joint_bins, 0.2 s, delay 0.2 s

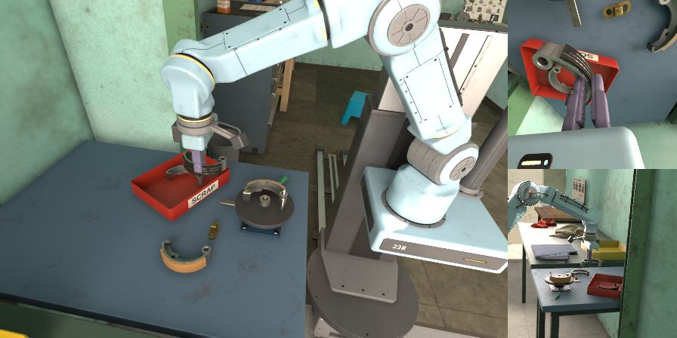R joints 59 37 -18 80 -10 77 -11, 257 -542 917, 0 0 -100, 100 1 0, 8. Torso joints 398. Camera 703 -364 1273, -79 -11 -61, -18 98 6

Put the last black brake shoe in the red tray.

135 144 129 114 132 125 125 1 128
